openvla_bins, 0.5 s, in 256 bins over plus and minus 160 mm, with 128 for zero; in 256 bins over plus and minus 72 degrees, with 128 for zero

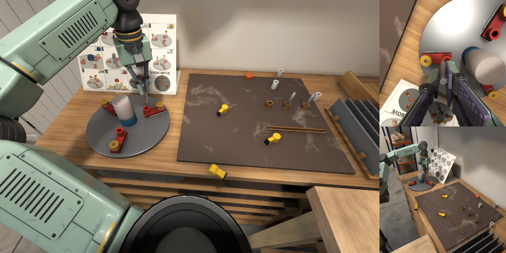R -150 -130 530, 0 63 78, -91 32 -26, 9. Camera 1336, 0 -63 -78

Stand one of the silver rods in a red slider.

123 137 138 128 128 128 0
